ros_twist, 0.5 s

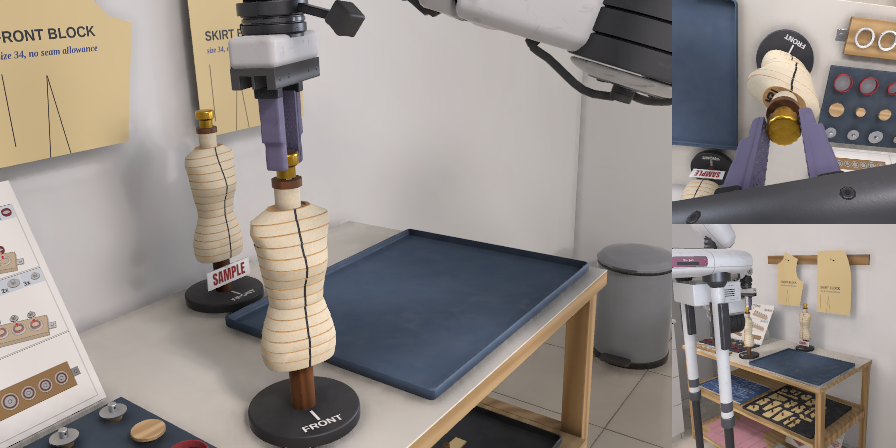R 597 421 1070, 0 -1 -100, -49 87 -1, 27. Base. Camera 25 831 1213, 74 -61 -30, -65 -76 -5

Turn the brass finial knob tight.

twist: {linear: {x: 0.000, y: 0.000, z: 0.001}, angular: {x: 0.00, y: 0.00, z: -0.09}}
gripper: {position: 0.037}
cmd_vel: {linear: {x: 0.000, y: 0.000}, angular: {z: 0.000}}
